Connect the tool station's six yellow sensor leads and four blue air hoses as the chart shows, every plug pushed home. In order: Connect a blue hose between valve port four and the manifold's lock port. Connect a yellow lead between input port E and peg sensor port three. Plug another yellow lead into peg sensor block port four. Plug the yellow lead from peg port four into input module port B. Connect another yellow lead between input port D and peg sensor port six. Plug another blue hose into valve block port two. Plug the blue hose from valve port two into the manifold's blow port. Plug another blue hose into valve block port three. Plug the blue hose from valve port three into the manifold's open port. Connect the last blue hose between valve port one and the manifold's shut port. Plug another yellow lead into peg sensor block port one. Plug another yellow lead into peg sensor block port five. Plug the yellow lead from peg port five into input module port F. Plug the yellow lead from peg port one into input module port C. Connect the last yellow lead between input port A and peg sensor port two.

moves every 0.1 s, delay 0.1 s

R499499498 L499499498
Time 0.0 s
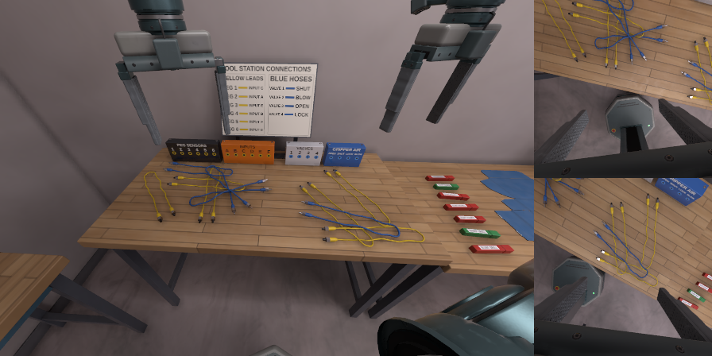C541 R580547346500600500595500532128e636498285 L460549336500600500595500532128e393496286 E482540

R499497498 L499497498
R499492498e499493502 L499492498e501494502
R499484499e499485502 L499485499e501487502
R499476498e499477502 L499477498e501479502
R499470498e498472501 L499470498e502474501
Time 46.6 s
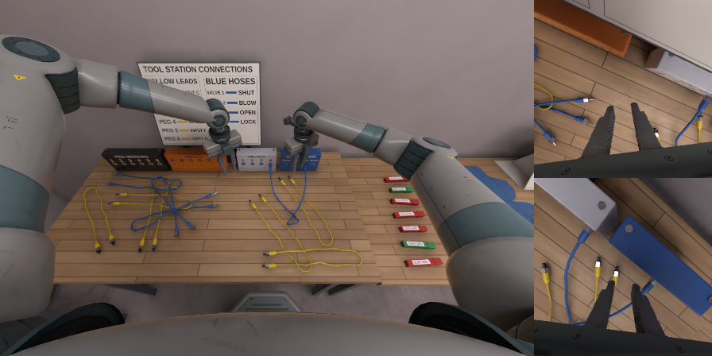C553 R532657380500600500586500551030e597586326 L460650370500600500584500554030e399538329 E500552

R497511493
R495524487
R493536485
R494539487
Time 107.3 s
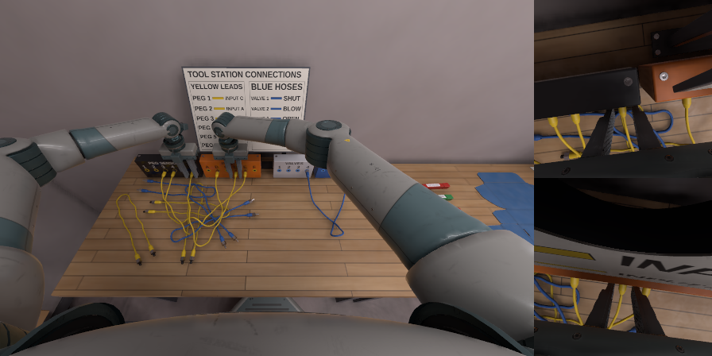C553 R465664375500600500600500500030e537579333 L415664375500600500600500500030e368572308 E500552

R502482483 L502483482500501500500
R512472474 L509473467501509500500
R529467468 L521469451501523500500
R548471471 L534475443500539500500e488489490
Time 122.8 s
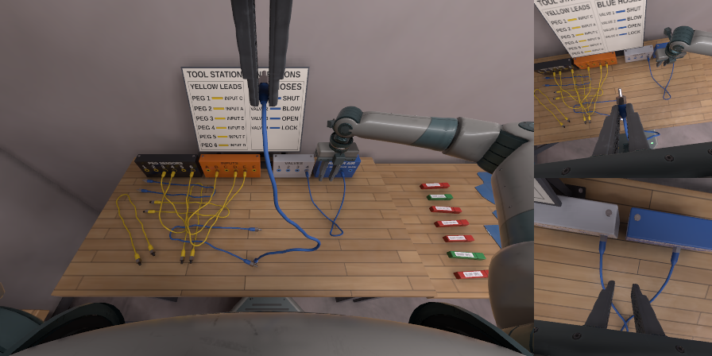C553 R564649361500600500600500500030e632565309 L499540304499596529600501500012e417471298 E500552

R546499498 L514579481485500499500
R527499499 L514580488486500499500e526537543
R513499499 L513580496488500499500
L513578506490500499500
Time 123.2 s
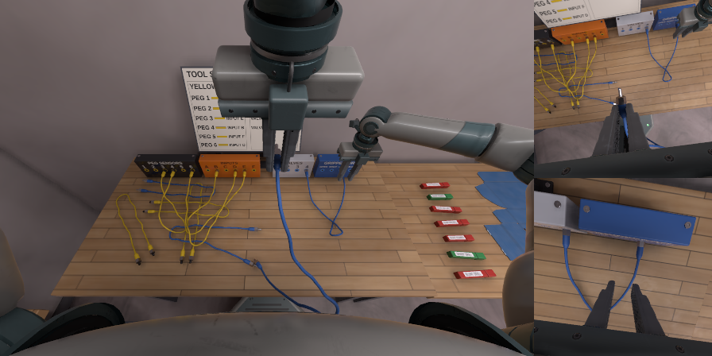C553 R578650361499600500600501500030e638564303 L505567299499599513600501500012e426482312 E500552

L514576515491500499500
L513572526493500499500
L513569535495500500500
L512565544
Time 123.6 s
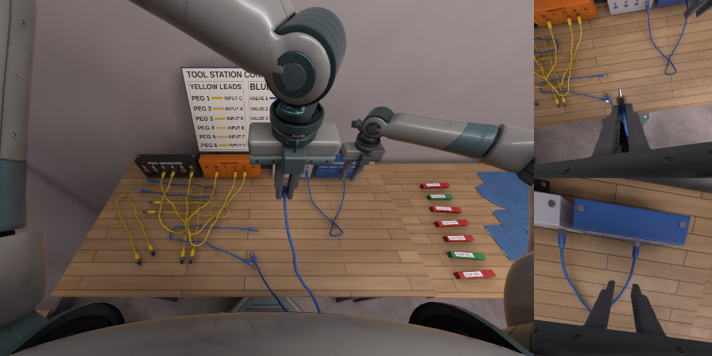C553 R579650360500600500600500501030e638564302 L510593305500600502600500500012e433500325 E500552

L511561551e511549523
L510558556501500499500
L509555559
L509555560
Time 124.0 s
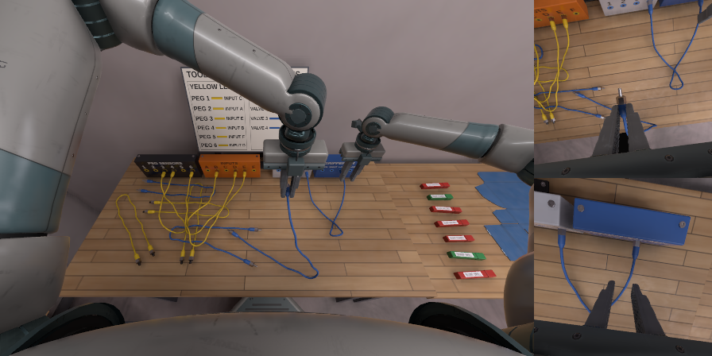C553 R579650360500600500600500501030e638564302 L514614321499600499600501500012e436517333 E500552

L509554561
L509554561e515547511
L509554561
L510554560
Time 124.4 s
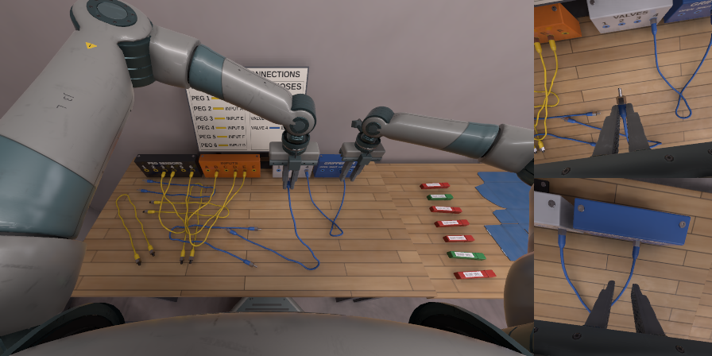C553 R579650360500600500600500500030e638564302 L517633341500600499600500500012e440533337 E500552

L509554558
L507552552
Re498501502 L504550543503500500500e521544500
L502544532e517537498
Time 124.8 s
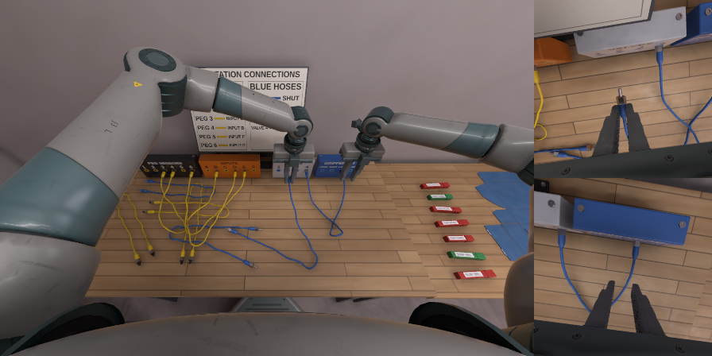C553 R579650360500600500600500500030e638564302 L521652360500600499600500500012e447550338 E500552

L500536522e515531498
L499523513e509521498
hold
hold
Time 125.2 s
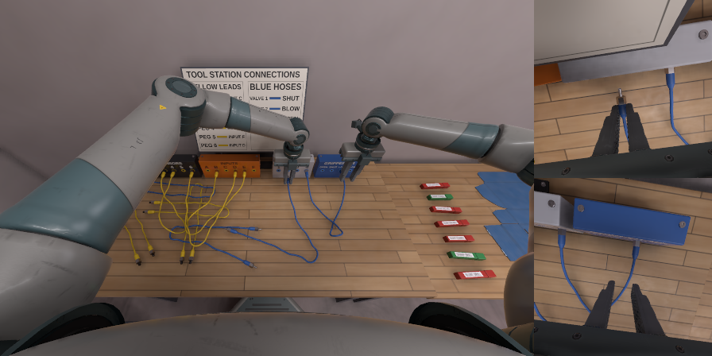C553 R579650360500600500600500501030e638564302 L521664367499600501600501500012e450558337 E500552

hold
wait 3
R498499499 L498499499
L497498499
hold
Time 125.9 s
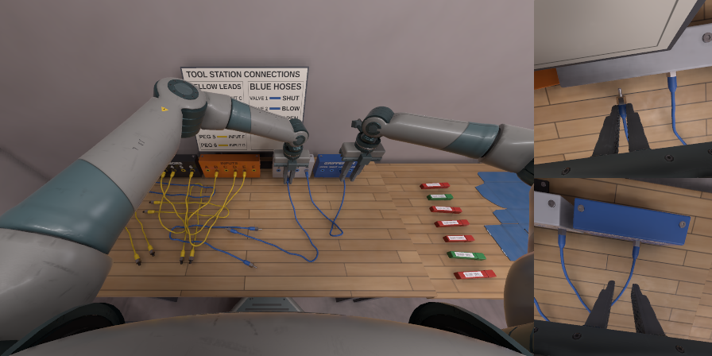C553 R579650360500600500600500500030e638564302 L521664367499600501600501500012e450558338 E500552

hold
L499499499
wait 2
L502499503
L505500507500500499500
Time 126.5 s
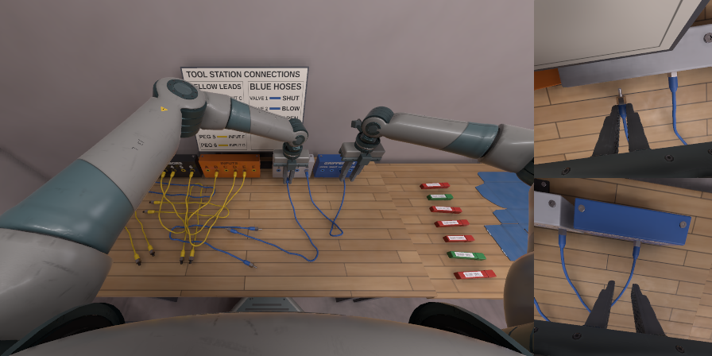C553 R579650360500600500600500500030e638564302 L521664367499600501600501500012e450558338 E500552

L505500512
L502499515
L500498517
L499498517
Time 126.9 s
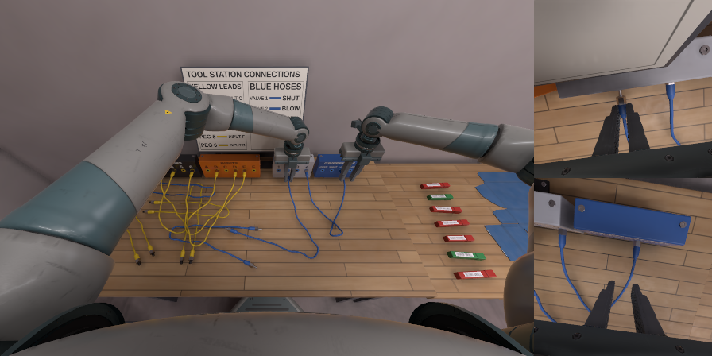C553 R578650360500600500600500500030e638564302 L522664372500600501600500500012e452560337 E500552

L499499516
L499499519
L499499515
hold
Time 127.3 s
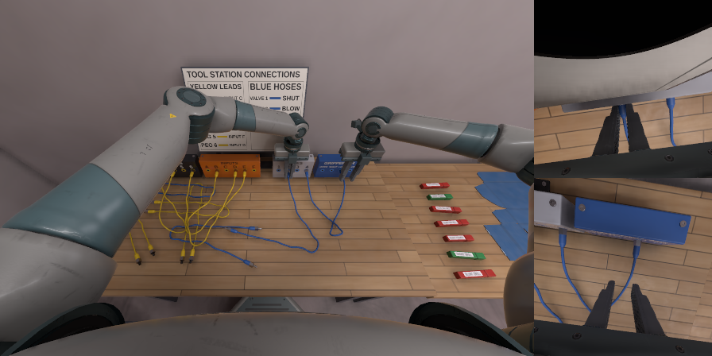C553 R579649361500600500600500500030e638564303 L522664376500600500600500500012e455563338 E500552

L499500503
L498500498
L498500497
hold
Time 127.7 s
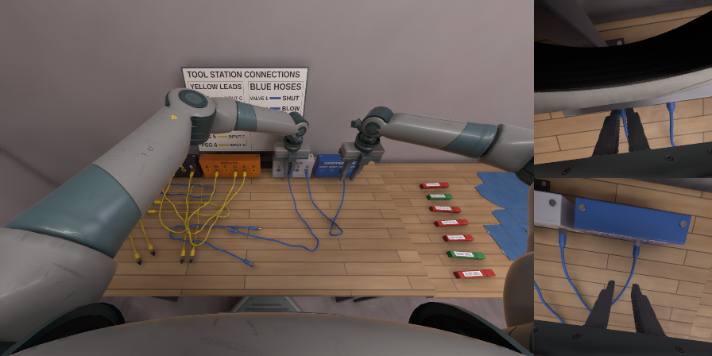C553 R579650361500600500600500500030e638564303 L522664376500600501600500500012e454562337 E500552

hold
hold
L499499498500500500518
hold
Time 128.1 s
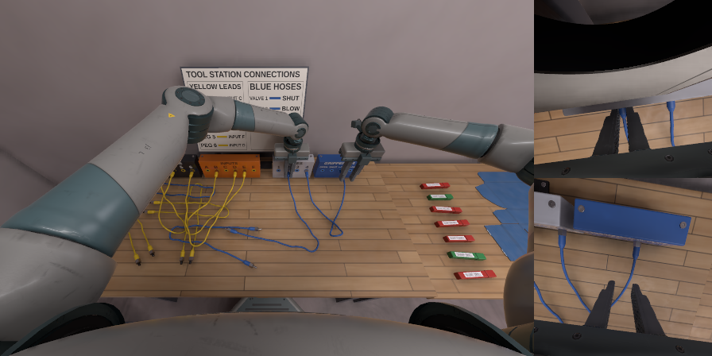C553 R578650360500600500600500501030e638564302 L522664376500600501600500500012e453562337 E500552

hold
hold
L499497497e504499500
R498499499 L497488488e498488502
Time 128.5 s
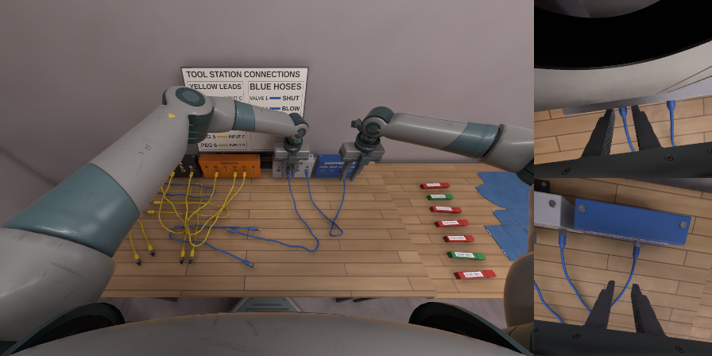C553 R578650360500600500600500501030e638564302 L522664375500600501600500500030e453561337 E500552

R493499497500499500500 L493477478
R478500492500494500500 L474469471499500500500
R461500486501489500500 L454468469
R444502480501484500500e476505523 L433476477e434472500
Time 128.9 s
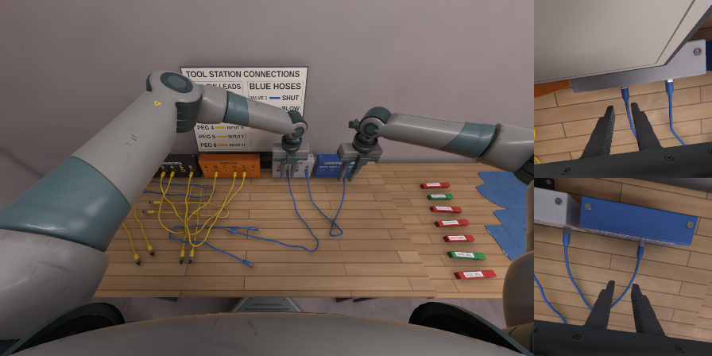C553 R573650358500600500600500506030e636565304 L515656368500600501600500500030e443551338 E500552

R434503477500481500500e469506529 L421486485e430479498
R429504475500480500500e463507532 L415493492e426486492
R428504474500479500500e458509533 L413496494e425491487
R428503474500479500500e454510533 L413497495e428492483
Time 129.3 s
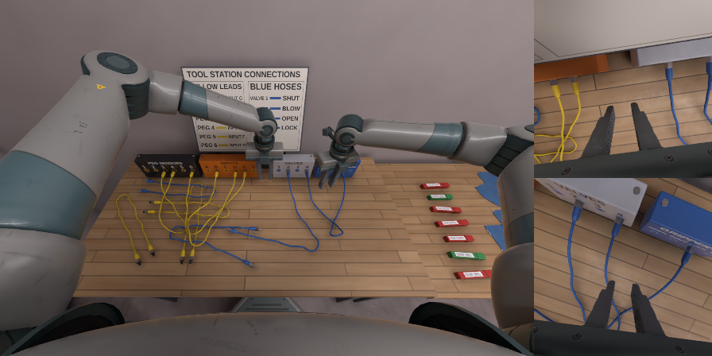C553 R551651351500600500596500528030e626567314 L490652364501600501600499500030e419545336 E500552

R428503474500479500500e450510533 L414497495e429493479
R428504474500479500500e446511532 L414497495e431494475
R428504474500479500500e442511531 L414497495e433496473
R427504474500479501500e439510528 L414497495e436497468
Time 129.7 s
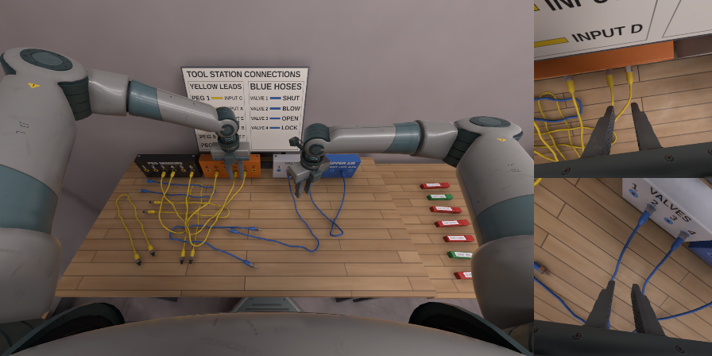C553 R527653343500600500586499551030e608570325 L461651363501600501600499500030e395542328 E500552

R427503474500479501500 L414497495e438498465
R428504474500479501500 L415497495e437508460
R429504474500479500500 L415497495e441513458
R429504474500479500500 L415497495e445512456
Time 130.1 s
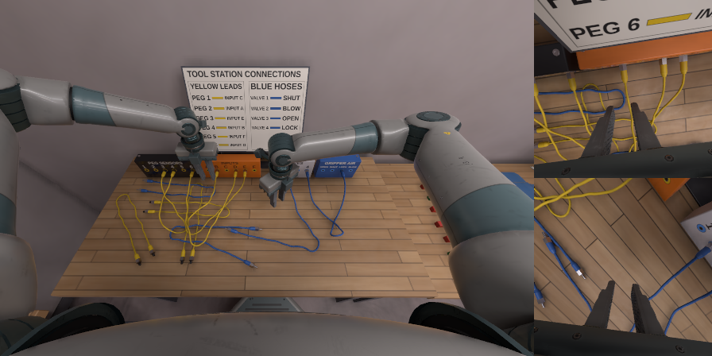C553 R503654334500600500571500570030e586573333 L433651362501600500600499500030e373543315 E500552

R429503474500480500500 L415497495e452506456
R430503474500480501500 L416496495e459505459
R432503475500480501500 L419497495e465502461
R442502478500483501500 L431496496
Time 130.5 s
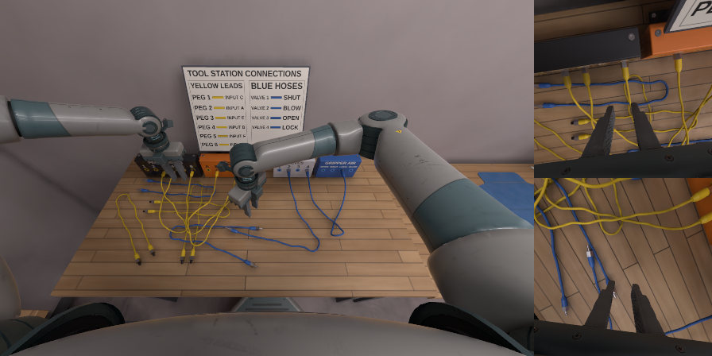C553 R480656326501600500553500585030e562575336 L405650360501600500600499500030e358545299 E500552

R454502482500486501500 L446498497
R473501489 L467498498
hold
hold
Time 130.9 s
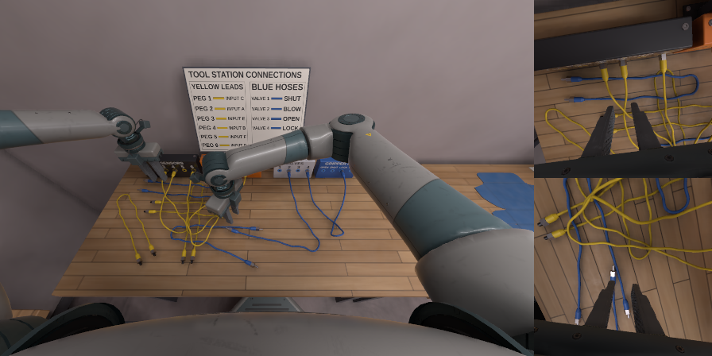C553 R468657322500600500542500591030e551576336 L391650360501600500600499500030e353545293 E500552

hold
hold
hold
hold
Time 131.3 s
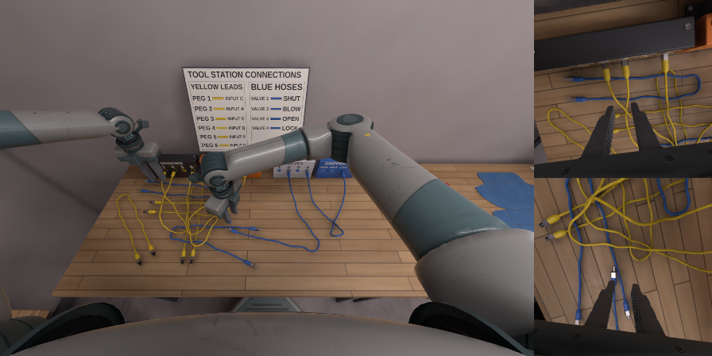C553 R467657322500600500542500591030e550576336 L390650360500600500600500500030e352545292 E500552

hold
R502500499 L503498498
hold
hold
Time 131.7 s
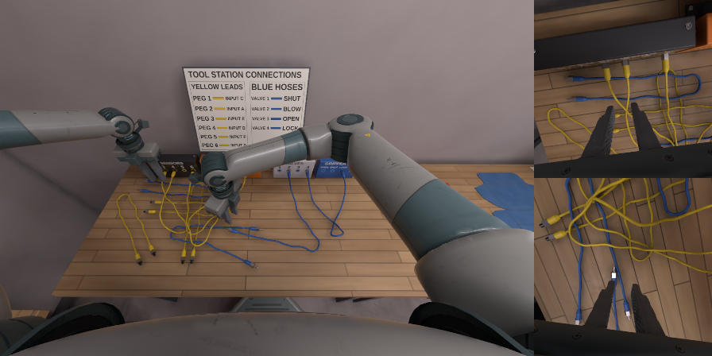C553 R468657322500600500542500591030e550576336 L390650360500600500600500500030e352545292 E500552

hold
L501499499
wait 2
R502510489500495500500
R503521481500491500500
R503533476501490500500
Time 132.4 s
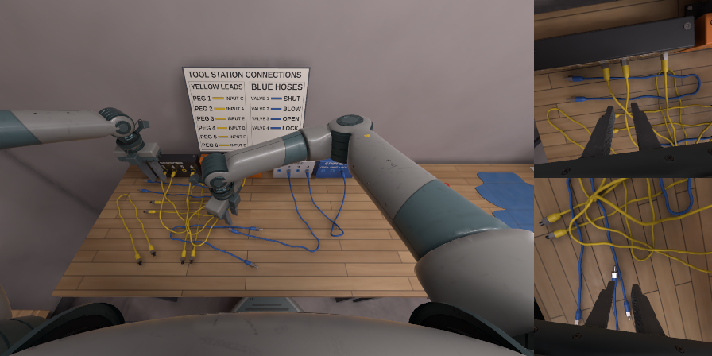C553 R468660319500600500538500592030e550578335 L390650360500600500600500500030e352545293 E500552

R503537479501491500500
R502537485
R502531492500497500500
R501520497
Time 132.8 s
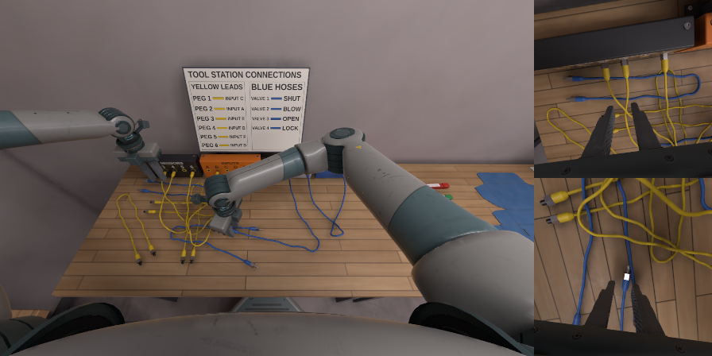C553 R468673314500600500531500595030e549586333 L390650360500600500600500500030e352545293 E500552

R501510498
hold
R501500499
hold
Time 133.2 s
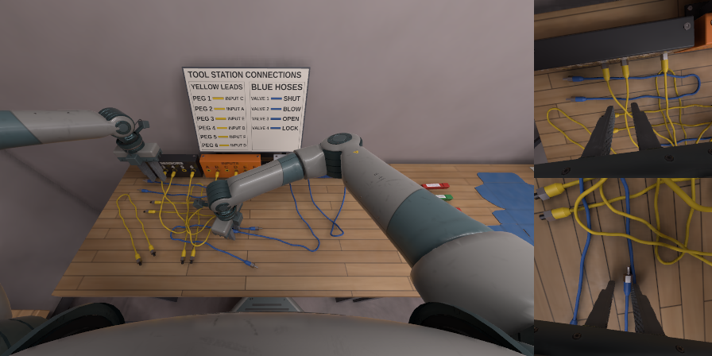C553 R468675314500600500530500595030e549588332 L390650360500600500600500500030e352545293 E500552

hold
hold
R501500499500500500470
hold
